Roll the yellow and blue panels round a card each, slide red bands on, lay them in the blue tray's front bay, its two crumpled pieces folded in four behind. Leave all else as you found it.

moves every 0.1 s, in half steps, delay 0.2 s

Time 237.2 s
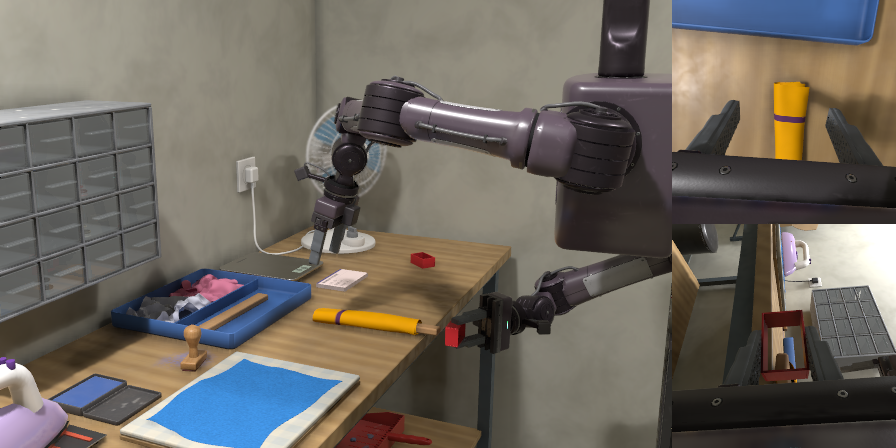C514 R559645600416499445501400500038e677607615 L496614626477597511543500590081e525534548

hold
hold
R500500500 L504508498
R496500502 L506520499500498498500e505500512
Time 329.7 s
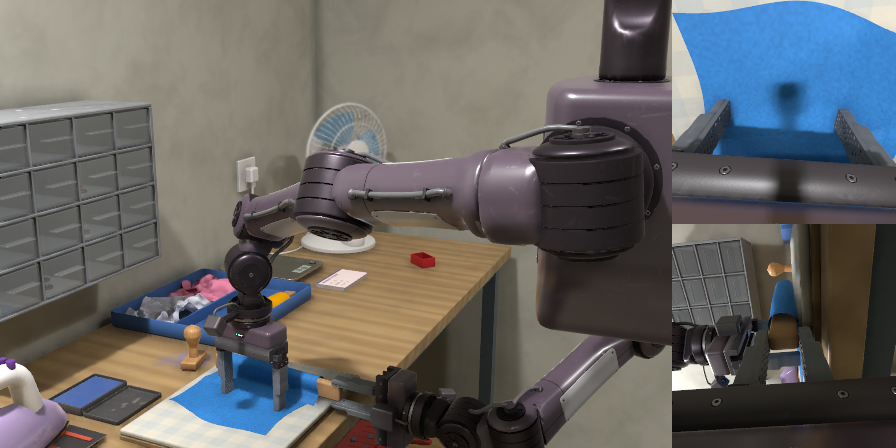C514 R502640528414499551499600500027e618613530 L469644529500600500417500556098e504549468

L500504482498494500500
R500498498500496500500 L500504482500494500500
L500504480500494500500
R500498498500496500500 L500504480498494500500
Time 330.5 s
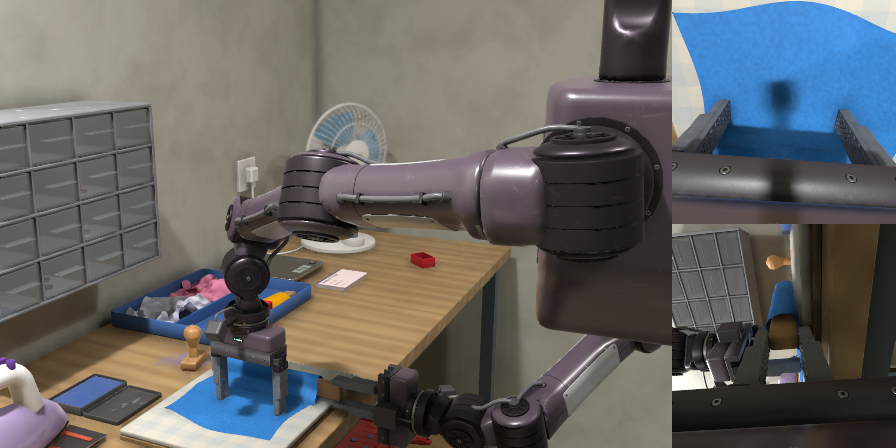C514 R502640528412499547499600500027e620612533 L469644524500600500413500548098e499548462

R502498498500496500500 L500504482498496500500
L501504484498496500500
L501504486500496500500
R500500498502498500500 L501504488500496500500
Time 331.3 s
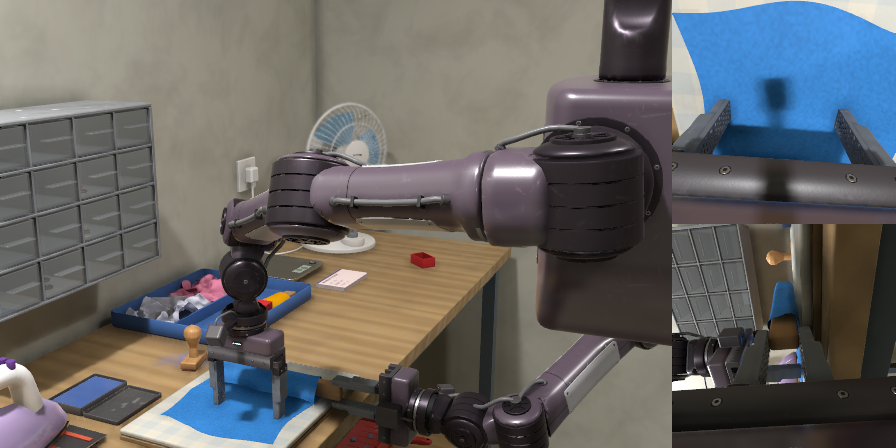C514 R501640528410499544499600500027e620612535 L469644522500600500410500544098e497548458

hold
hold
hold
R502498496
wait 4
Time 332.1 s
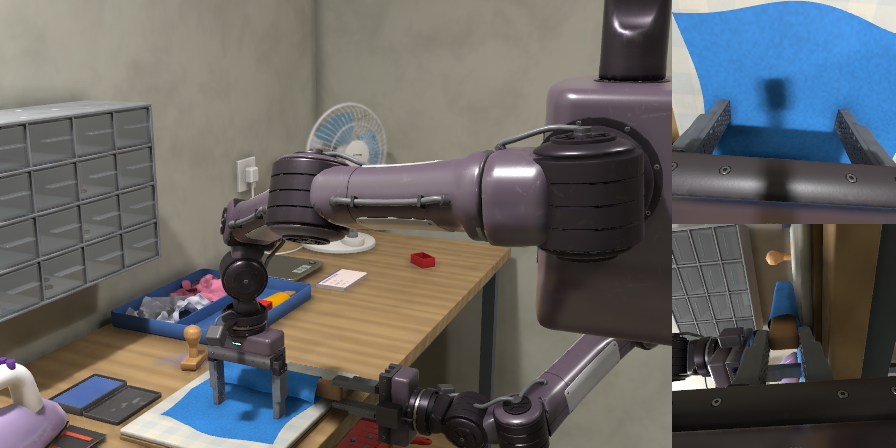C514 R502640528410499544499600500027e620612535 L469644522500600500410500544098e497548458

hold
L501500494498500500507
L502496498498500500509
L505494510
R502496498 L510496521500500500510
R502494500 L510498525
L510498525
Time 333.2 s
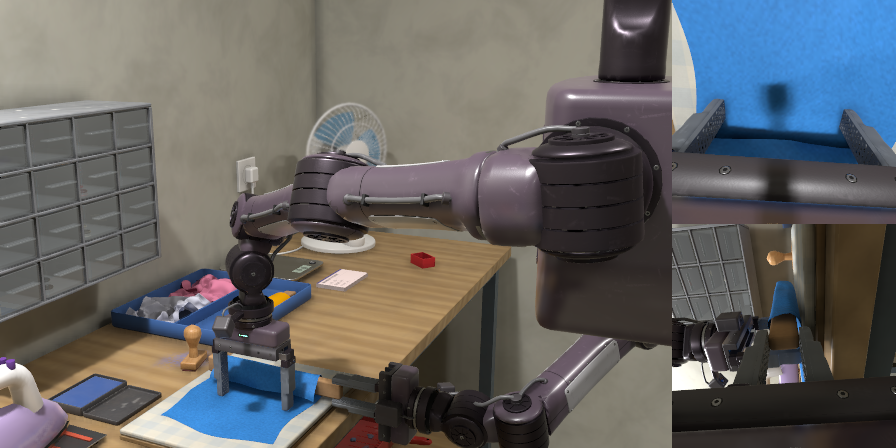C514 R502640528410499544499600500027e621613536 L470644528500600499410500544108e503551466

Le510524503
R502498498 Le510522503
Le510520503
hold
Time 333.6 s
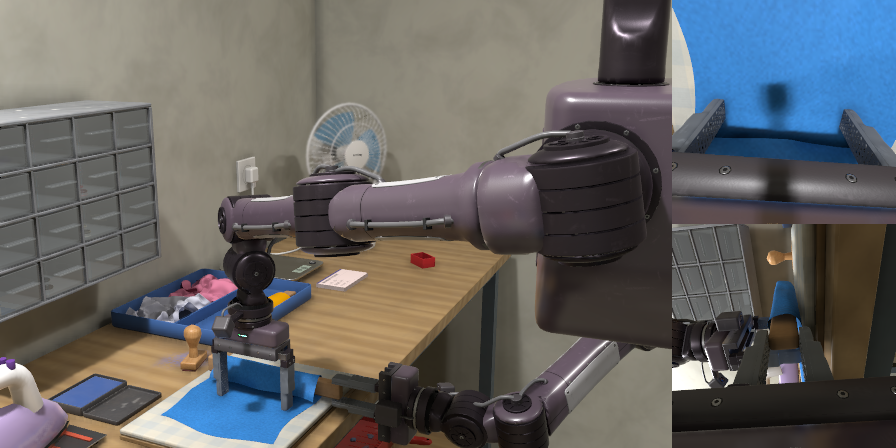C514 R501640528410499544499600500027e621613536 L470644528500600500410500544108e504556466

Le508516501
L504498496
Le506518498
hold
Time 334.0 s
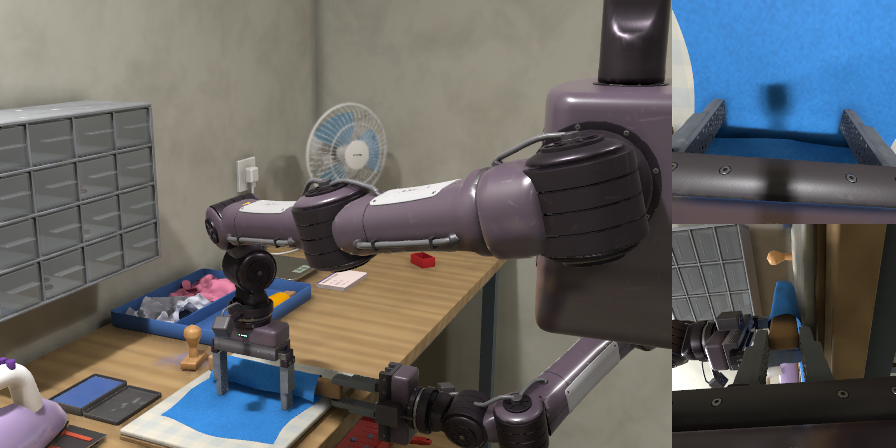C514 R502640528410499544499600500027e621613536 L470644528500600500410501544108e505559466

Le504518496
Le503522494
Le503520494
Le506520496
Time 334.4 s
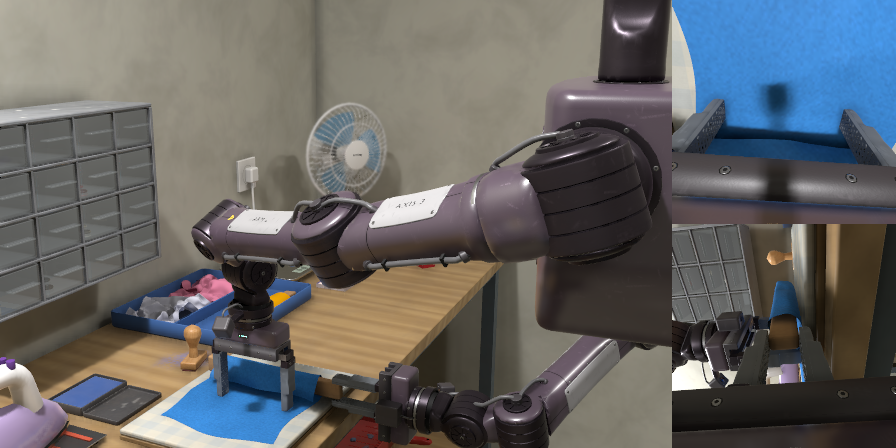C514 R502640528410499544499600500027e621612536 L470644528500600500410501544108e505564464

Le507526493
Le507526493
Le510524495
Le512526495
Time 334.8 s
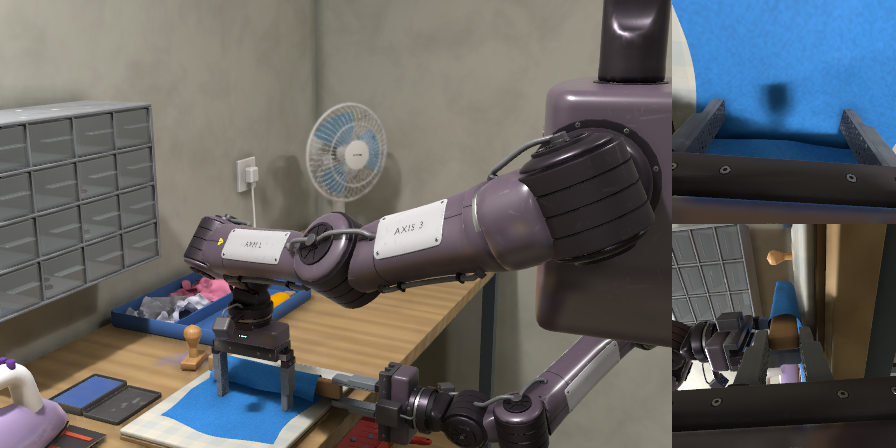C514 R502640528410499544499600500027e621612536 L470644528500600500410501544108e507570462

L504498500e516528497
L505500508e512516503
R500496498 L507498517
L507498517
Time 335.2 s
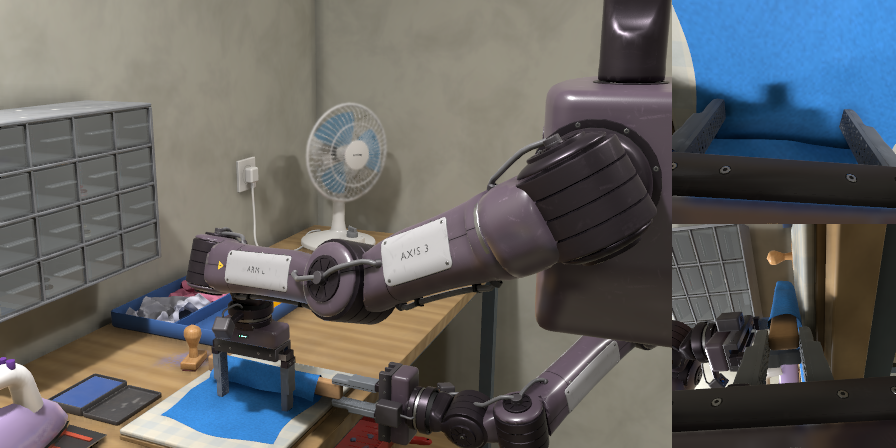C514 R502640528410499544499600500027e621612536 L470644528500600500410501544108e510575462

L507498513
R502498498 L507498507
L506498505
L506498505
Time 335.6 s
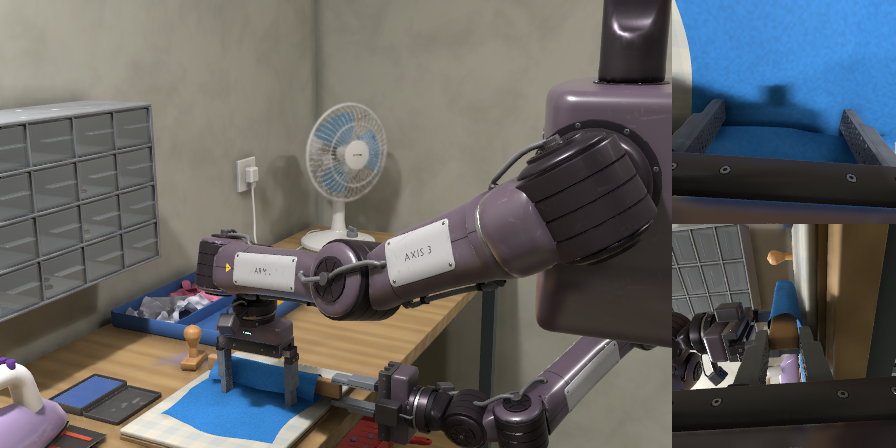C514 R501639528410499544499600500027e621612536 L471644532500600499410500544108e511573464

L507498507
L507498507
L507498507
L506498505
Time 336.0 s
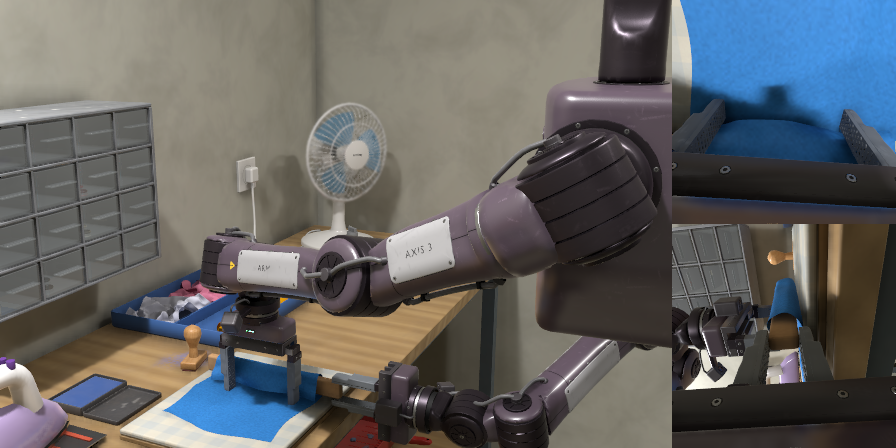C514 R501639528410499544499600500027e621612536 L472644534500600500410500544108e511572466

L506498505
hold
L504498500
hold
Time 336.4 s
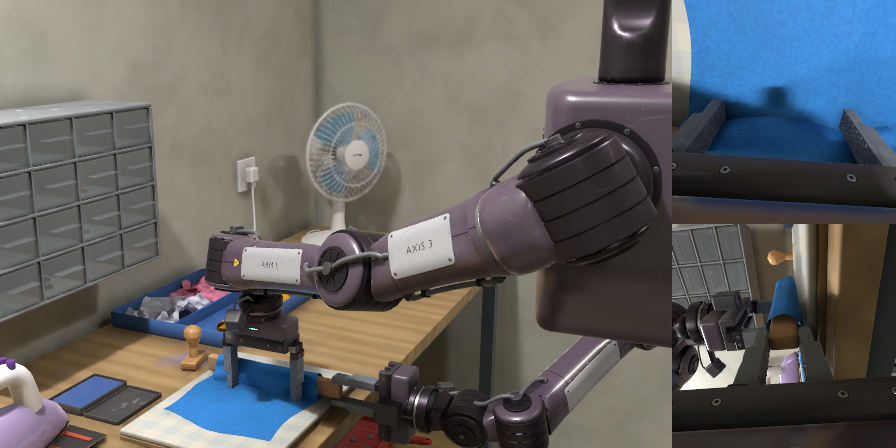C514 R501639528410499544499600500027e621612536 L473644536500600500410500544108e512571467

hold
R502496498 L502496496500500500497
L504496496500500500490
R502498500 L506496498500502500490
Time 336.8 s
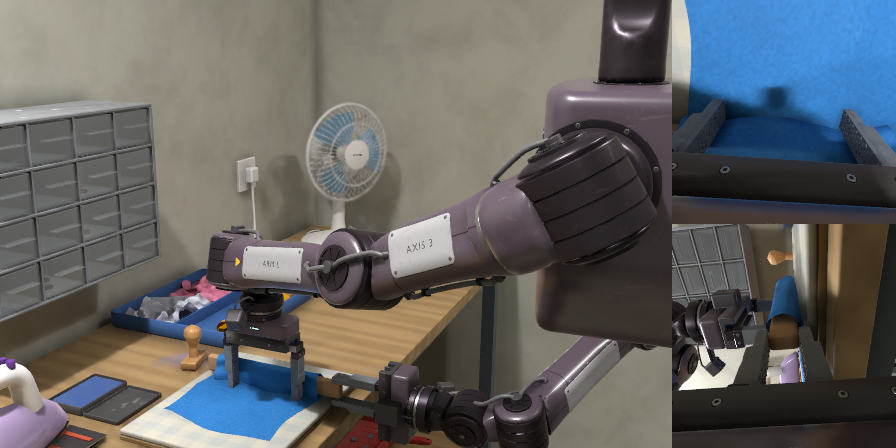C514 R501639528410499544499600500027e621612536 L473644536500600499410500544108e512571467

R502498502 L506498499
R504498504500502500500 L508498501
R504498504 L508498501502502500494
R502498502500502500500 L508498501
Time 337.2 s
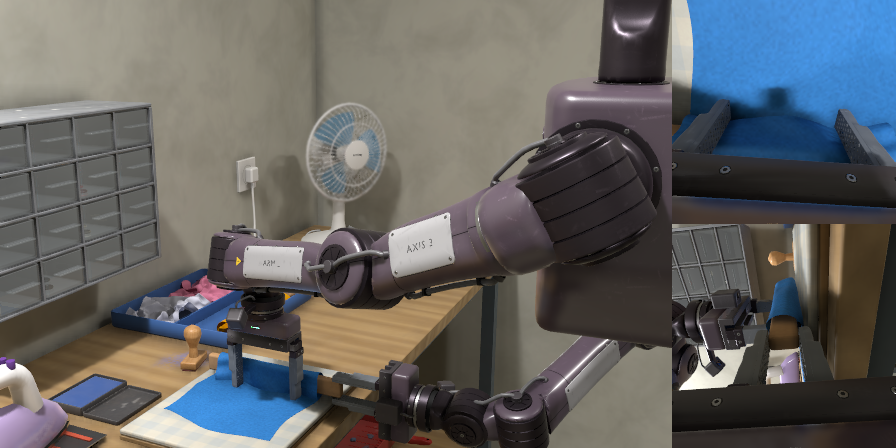C514 R502639529411500545500600500027e621612536 L474644537500600499411501545098e512571467

R502498502 L508498501
Le499486506
Le495478508
L502498496500500500497
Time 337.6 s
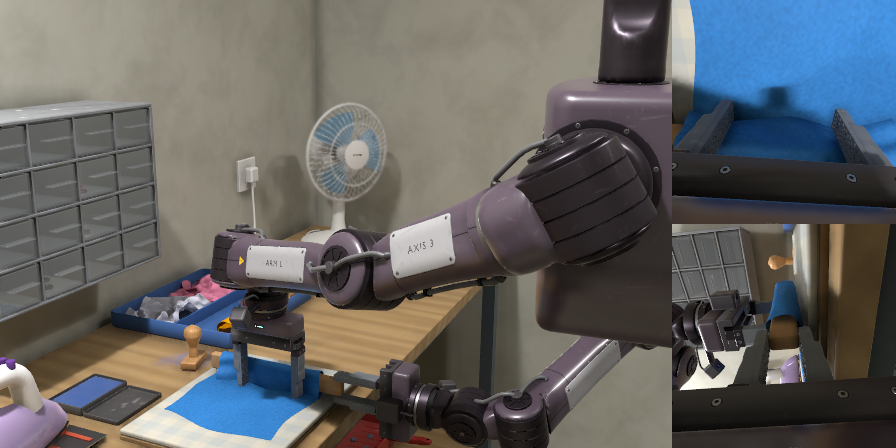C514 R502639530411500545500600500027e621612536 L475644538500600500411500546093e512571468

R502498500502502502500 L504498498500502500500
R502498502 L506496499500502500497
R502500502500502500500
R504502502 L504498498
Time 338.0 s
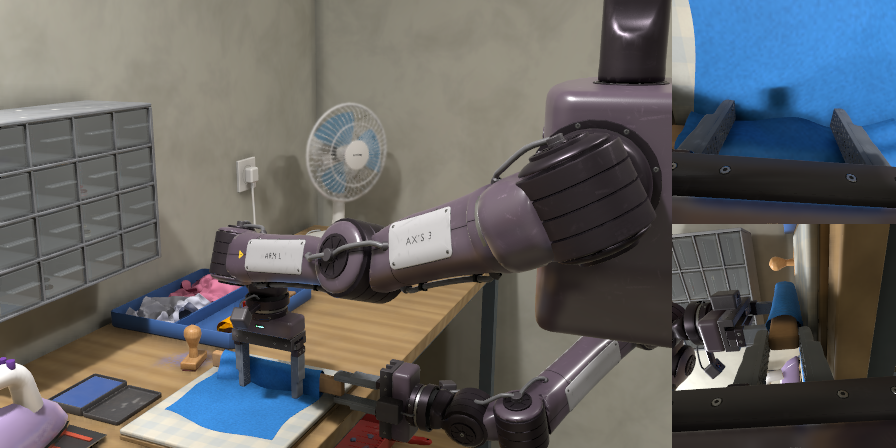C514 R502639530411499546499600501027e621612536 L476644538500600500411500546087e512569468

R504504502
R502504502 L502498496500500500497
R502504502 L502498496500500500509
hold
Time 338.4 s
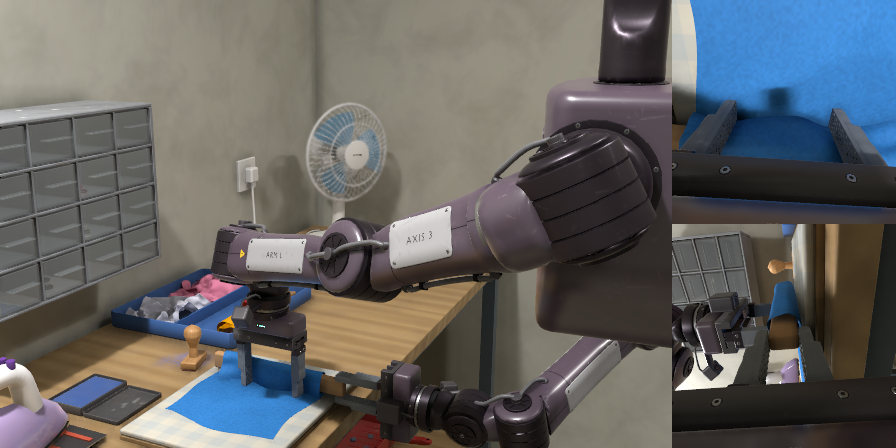C514 R503640531412499547499600500027e621612536 L476644538500600500411501547084e512569469

R502502500
hold
hold
hold
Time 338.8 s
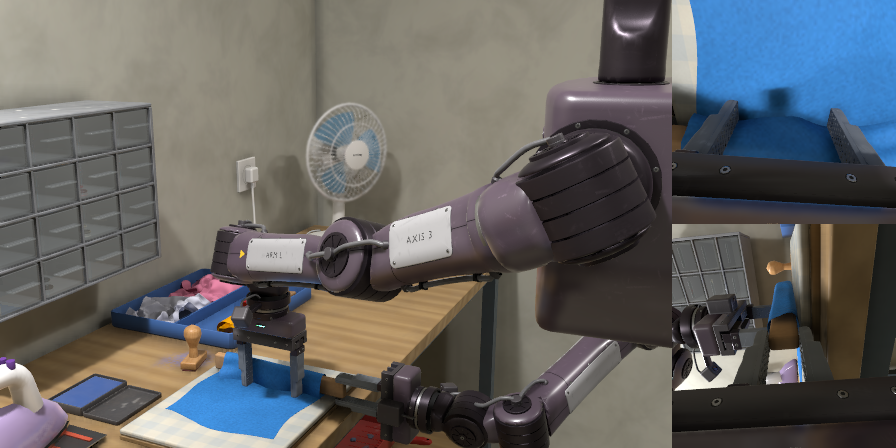C514 R503641531412499547499600500027e621612536 L476644538500600500411501546086e512569469

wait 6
R502496498 L502496496506500498507
R502494498 L498496496514500495514
L496496496515500493500
R500496496 L498496498515500493516
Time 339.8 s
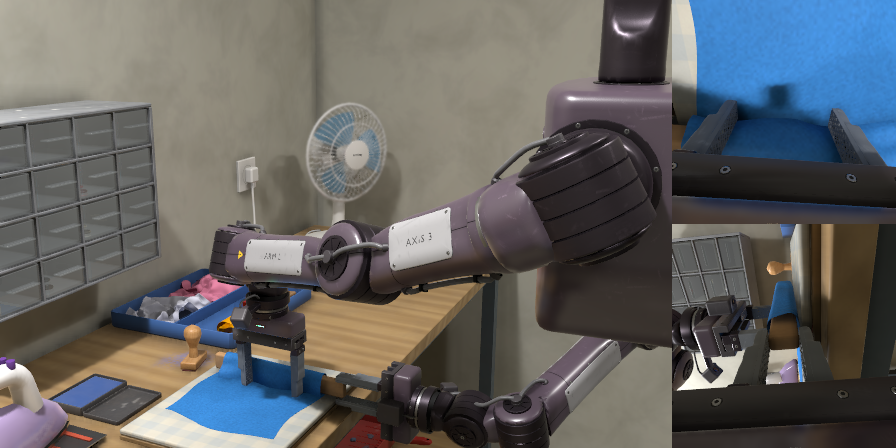C514 R503640531412499547499600500027e622612536 L476644538502600504412500547086e511571466

L496496500512500495500
L494498502510500495519
L494496504510500495500
L496498504508500495500
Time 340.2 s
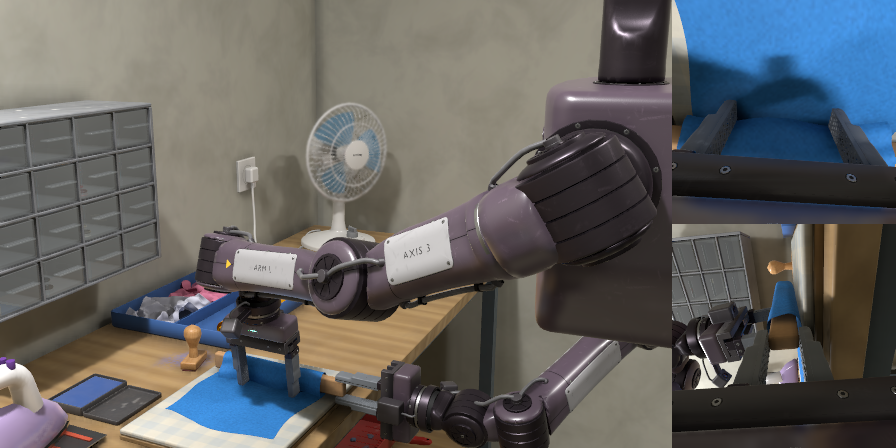C514 R503640531412499547500600500027e622612536 L474643539507599514412500547101e510573463

L498498502
L502498502
L506498503
L506498503
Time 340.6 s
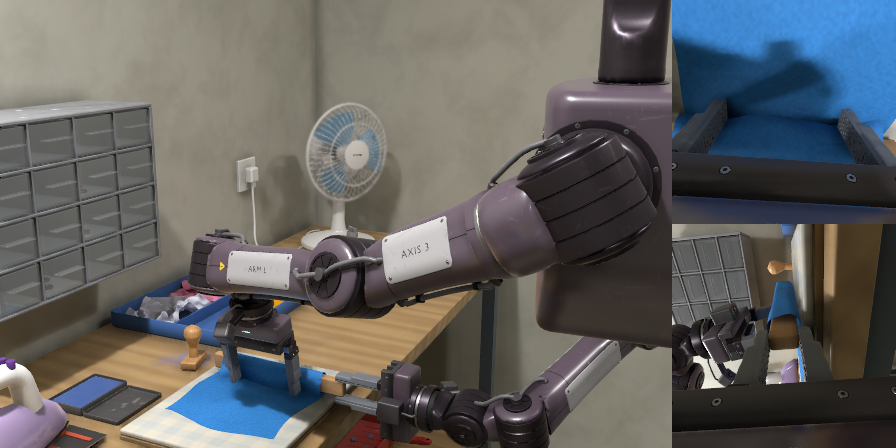C514 R503640531412499547499600500027e621612536 L473643540509598517412500547105e509572463

hold
hold
hold
R502502500
R502504500
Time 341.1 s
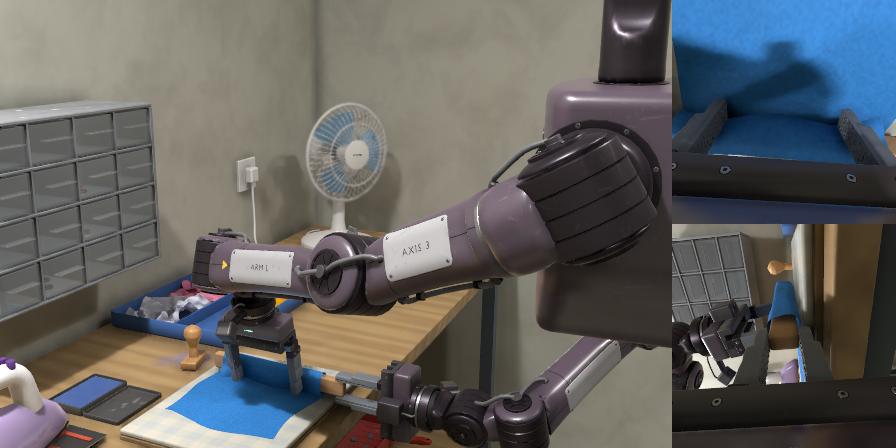C514 R503640531412499547499600500027e621612536 L474643541509598517412500547105e509572464

hold
R502500498502500498500
R500498496513500493500
R499498494525500488500
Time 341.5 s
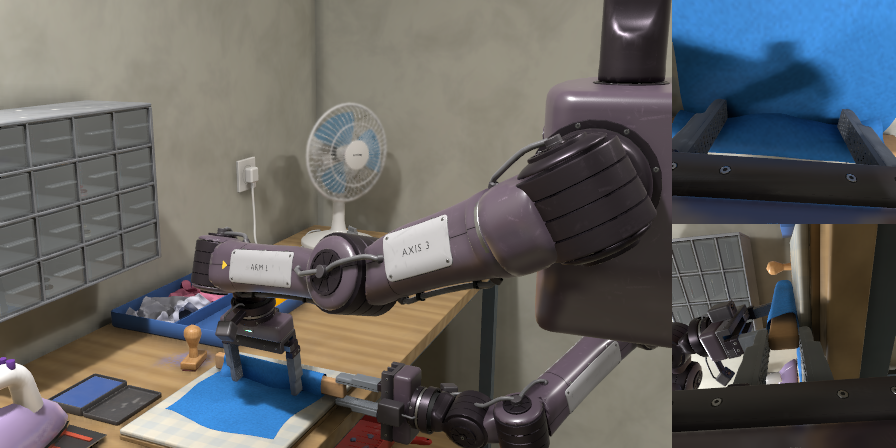C514 R503641531412500547500600501027e621612536 L474643541509598517412500547105e509572464

R499498494529500486500
R499498494529500484500 L502498496
R499498494531500483500 L501498492
R499498494531500485500 L499498490
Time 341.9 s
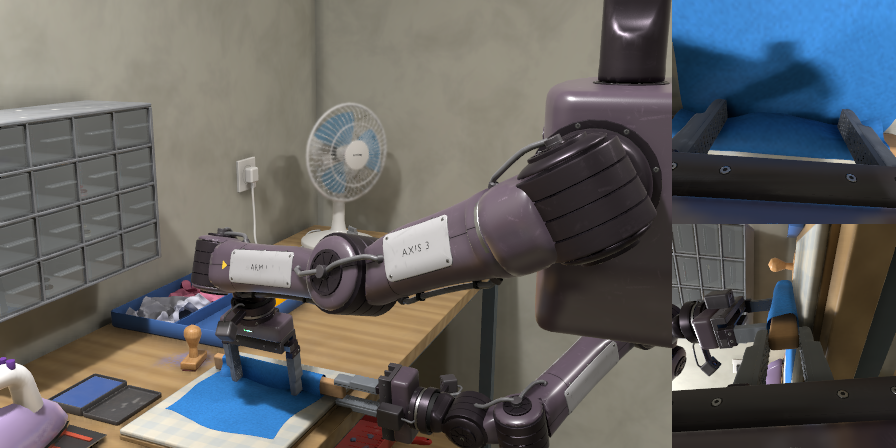C514 R503641530412500547511597521027e620612536 L474643541509598517412500547105e509572464

R499498494531500485500 L499498490
R499498494531500483500 L499498490
R499500494531500483500 L499498490
R499500494529500486500 L499498490
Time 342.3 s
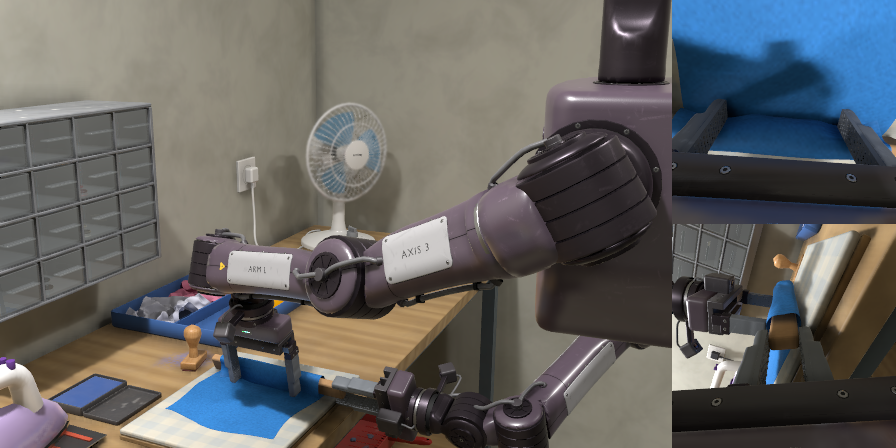C514 R502641530411500547522588543027e618613537 L473643539509598517412500547105e509573463

R499498494529500486500e496500496 L497498488
R498498496529500486500e503500490 L497498488
R500498496517500491500
hold
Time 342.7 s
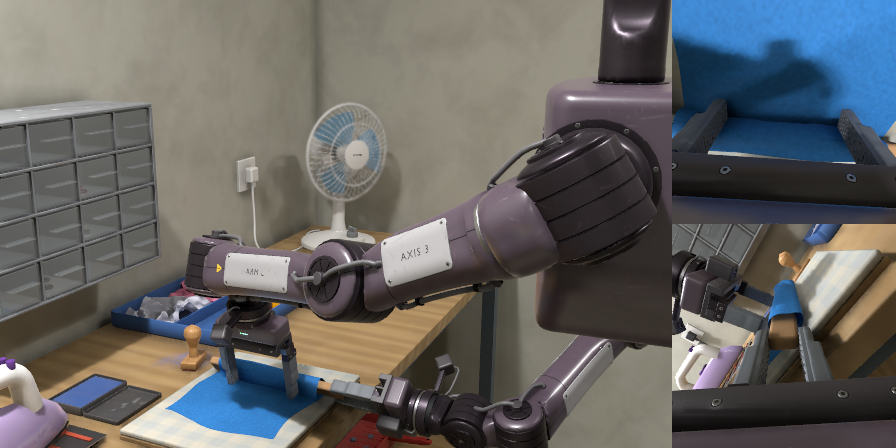C514 R502641529411499546532573561027e618613536 L472643537509598517412500547105e508573461

R502500500
hold
hold
hold
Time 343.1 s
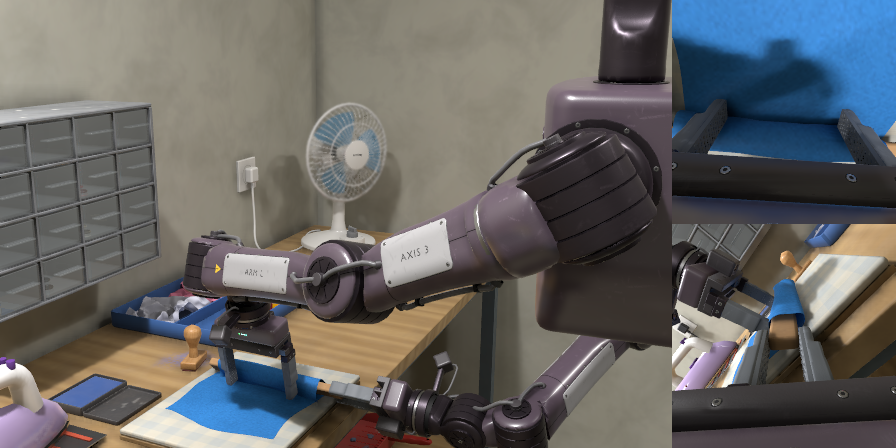C514 R502641529411500546533571563027e618613536 L472643537509598517412500547105e508573461

R502498496514500495500 L501498494500496500500
R500498496525500488500 L499498490500492500500
R499500494529500486500 L499498488500492500500
R499500494529500486500 L499498490
R500498496529500486500 L499498492502498500500
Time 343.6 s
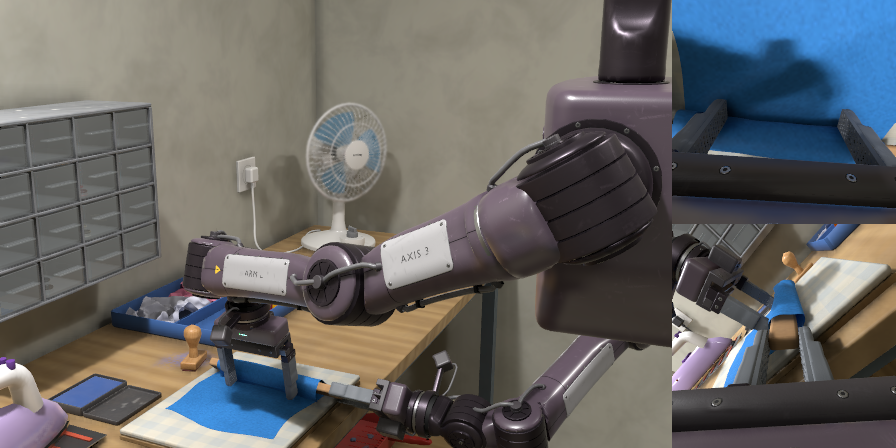C514 R502641529411499546537561570027e617613537 L472643536508598517410500543105e508575460

R500500496527500486500e498500494 L499498492502496500500
R500502496527500486500e505502488 L499498492
R499500494529500486500 L499498492
R499500494529500486500 L499498492
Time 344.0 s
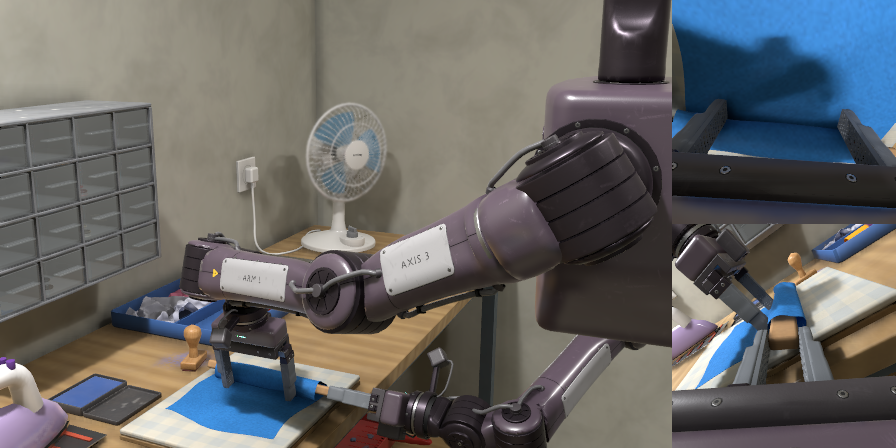C514 R501641528411500546542540581027e617613536 L471643535508598518409500541105e508576459

R499500494527500486500 L499498490500502500500
R497500492527500486500 L499498488500504500500
R497500492525500486500 L499498488500504500500
R497500490521500490500 L497498488500504500500
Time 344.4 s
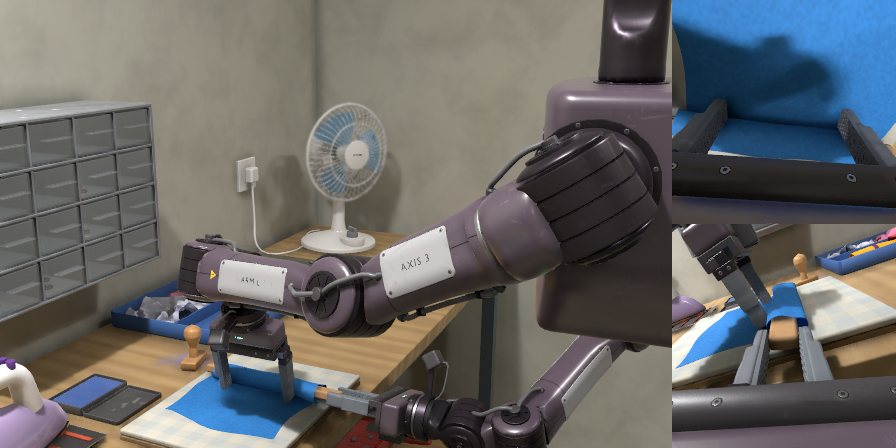C514 R501642527411500546545517588027e616613536 L470643533508598518409500542105e508577458

R497500488515500493500 L495498486500504500500
R497500488510500495500 L497498486500504500500
R497498492 L499498488
R500498496 L499498492
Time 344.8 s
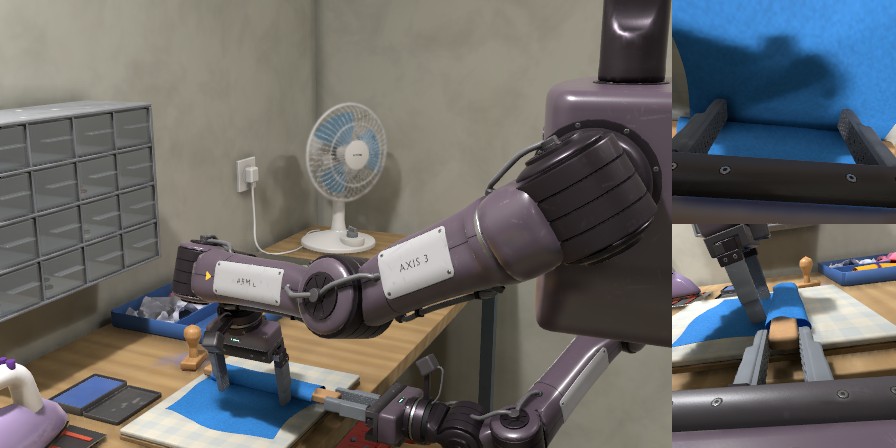C514 R500642525411500546546501589027e614614535 L469643531509598517410500544105e507577457

hold
hold
hold
hold
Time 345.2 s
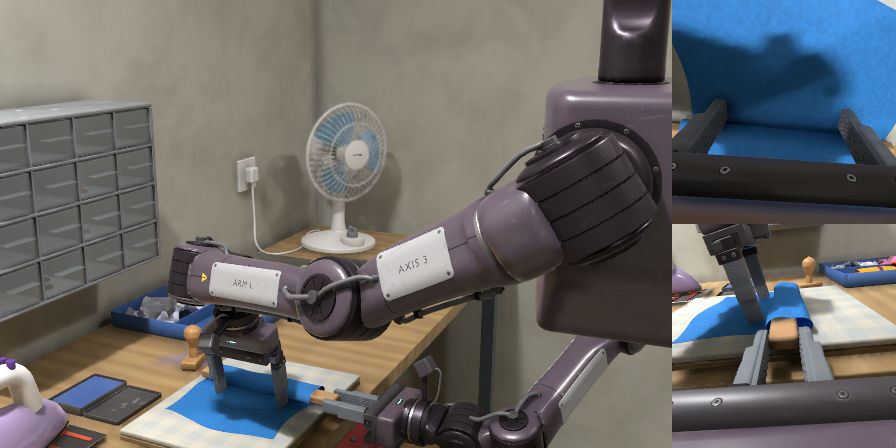C514 R500642524411500546546500589027e614614534 L469643530509598517411500545105e507577456

hold
L504498500
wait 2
R500498498
hold
L504498498498502502497
L506498499496502502500
L508498503492502505500
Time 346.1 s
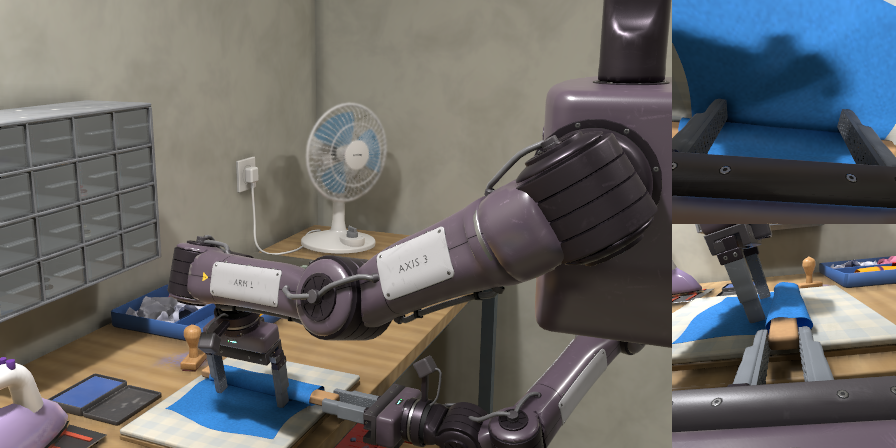C514 R499642524411500546546500589027e614614534 L469643530509598517411500545105e507577457

R502498500 L508498503
L508498505
R504498502 L508498505
R504498504 L506498505
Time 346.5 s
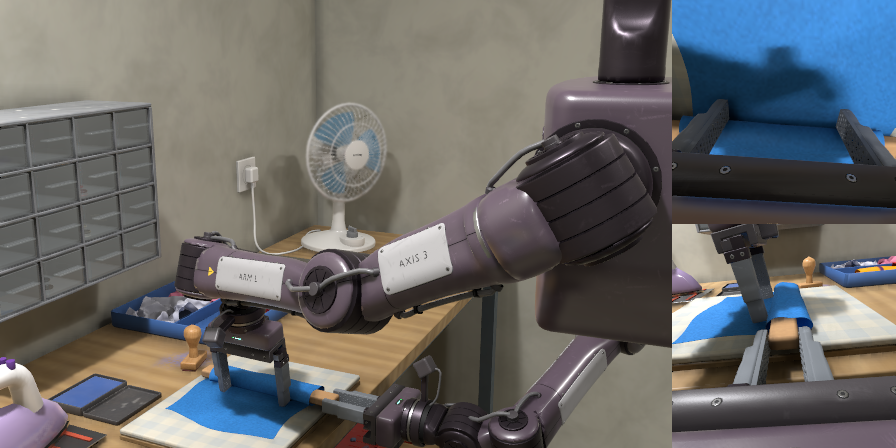C514 R499642524411500546546500589027e614614534 L470643531507599513411500546102e507575459

R504498506 L506498505
R504498506 L506498505
R504498506 L506498503
R504498506 L506498503
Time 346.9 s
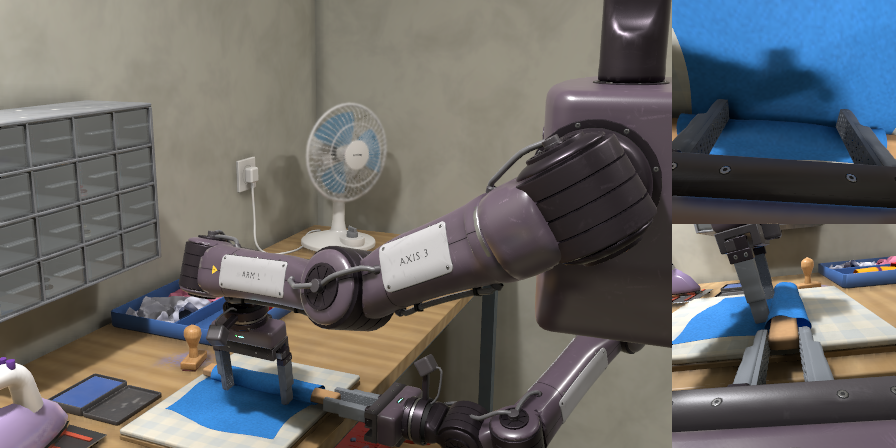C514 R500642525411500546546500589027e615613536 L471643533507599513411500546102e508575460

R506498505 L504498504
R506498505 L504498506
R504498506 L506498505
R504500506 L506498505
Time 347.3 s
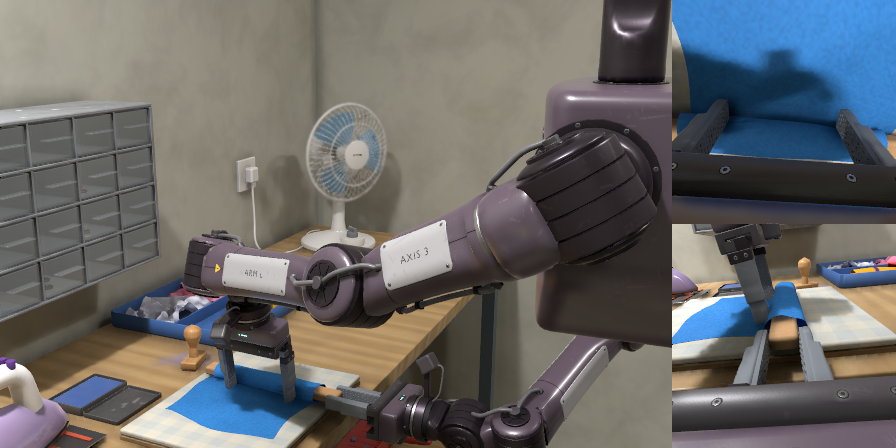C514 R501642527411500546546500589027e616613537 L472644535507599513411500546102e508574461

R504500506 L506498503
R504498506 L506498503
R504498504 L504498506
R504498504 L504496504
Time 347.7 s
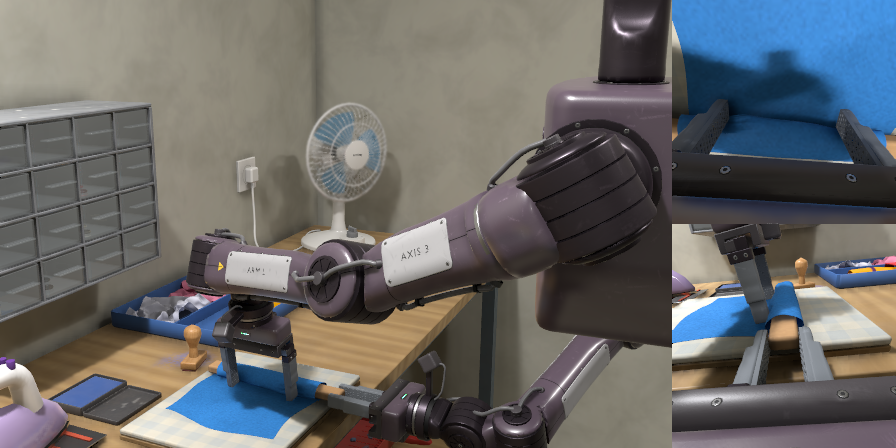C514 R502642529411499546546500589027e616613538 L473644536507599513411500546102e509573462

L504498502
R502500500
hold
R502498498
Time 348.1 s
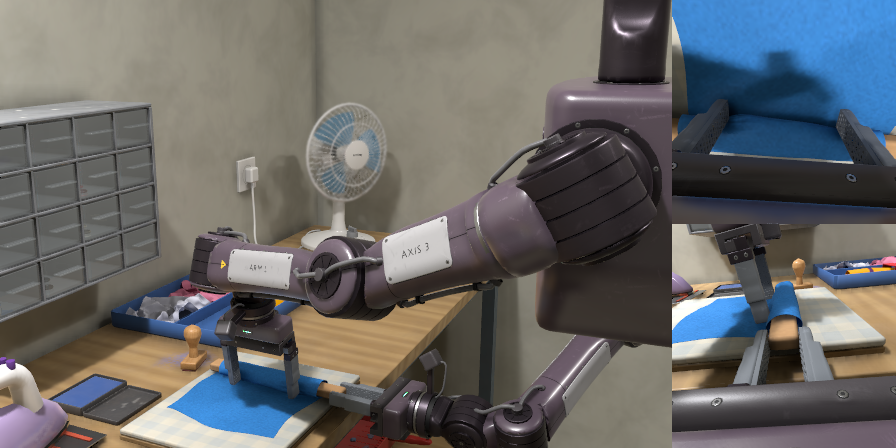C514 R502642530411500546546500589027e617612539 L473644538507599513411500546102e509573463

L504496496500500500506
L505496492
L507498487498500502500
L515500485
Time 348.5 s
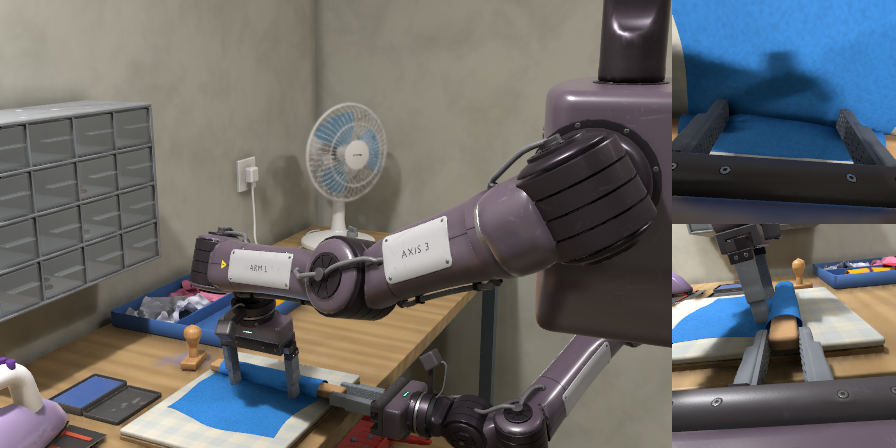C514 R502642530411499546546500589027e617612539 L473643537507599513411500546102e509573463

L521498486496500502500
R502500500 L517498493
L512498501
R502500502 L508500503
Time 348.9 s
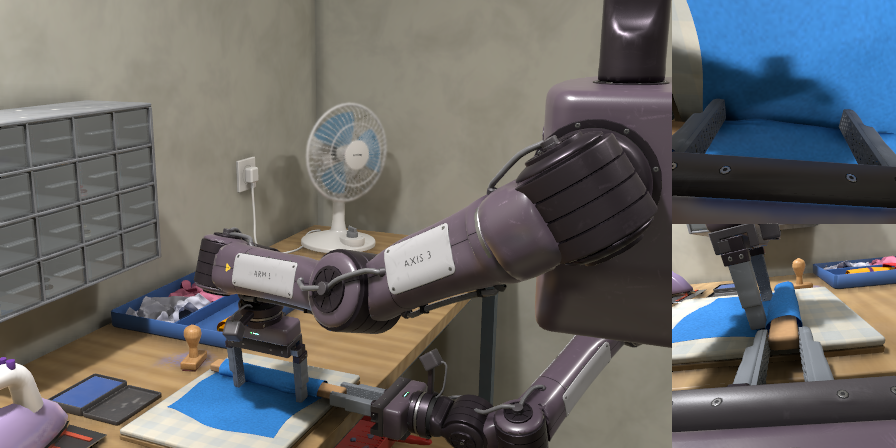C514 R502642530411500546546500589027e617612539 L476643535505599511411499546108e510576461

R504498504 L506498503
R504498504 L504496504500498500500
R504498504500498500500 L504498504
R504498506 L504498504
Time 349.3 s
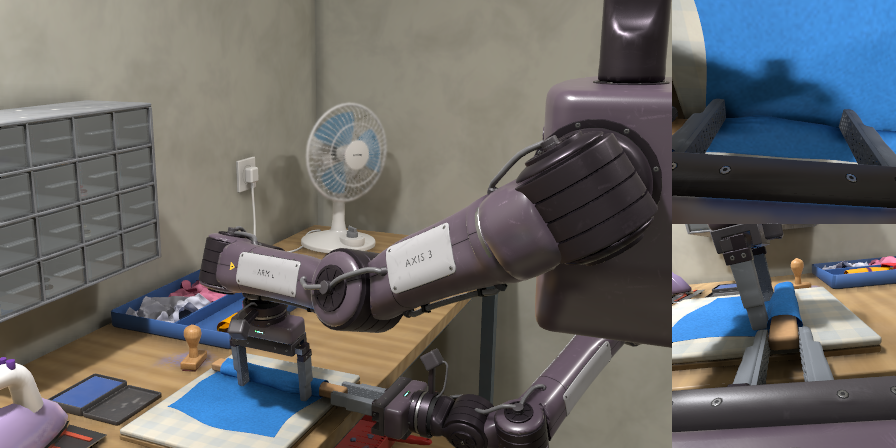C514 R503642531411500546546500589027e617612540 L477643537505599511411500546108e511576462

R504498506 L506498503
R504498504500498500500 L506498501502498500500
R504498504 L504498502
hold
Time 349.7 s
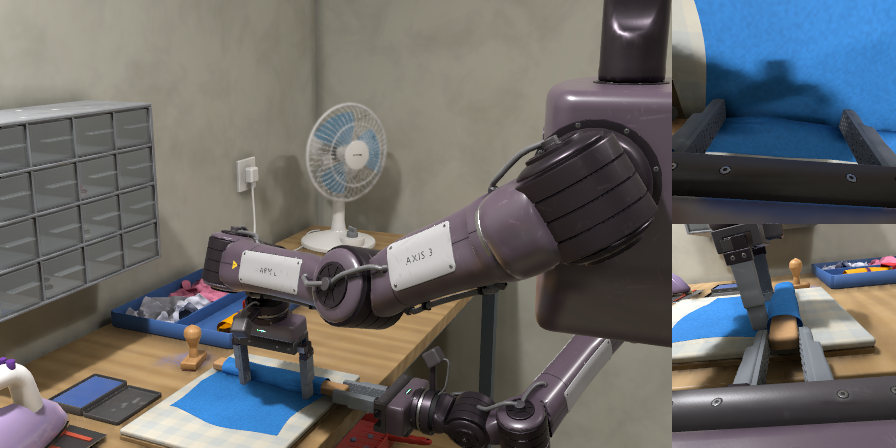C514 R504642532411500545545500589027e618611542 L478644538505599511411499545108e511576463

hold
hold
R502502498
R502504498
hold
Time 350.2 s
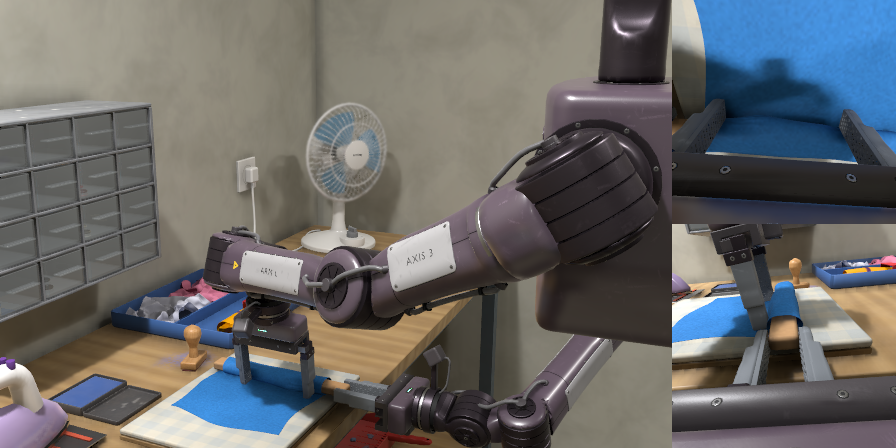C514 R504642533410500545545500590027e619611542 L478644538505599511410499544108e511576463

R500500498500500498514
hold
hold
hold
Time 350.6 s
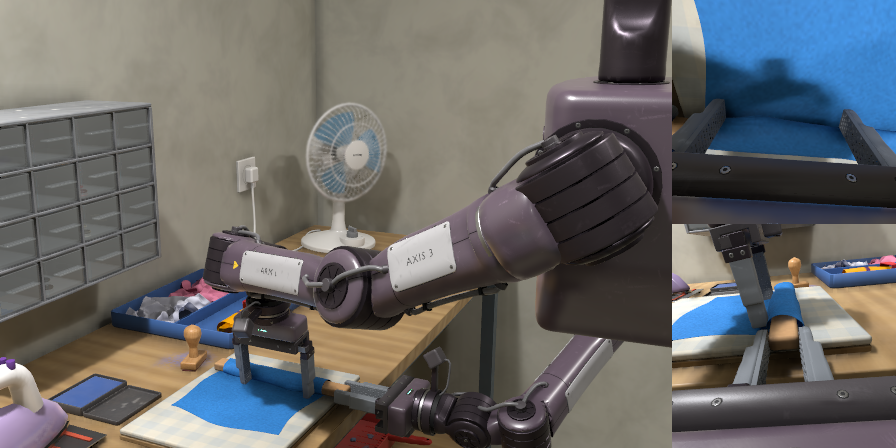C514 R504643533411500545545500589027e619611542 L478644538505599511410499544108e511576463

R504498498498500502500
R513498491492500505500
R523498486487500507500
R527498486479500512500
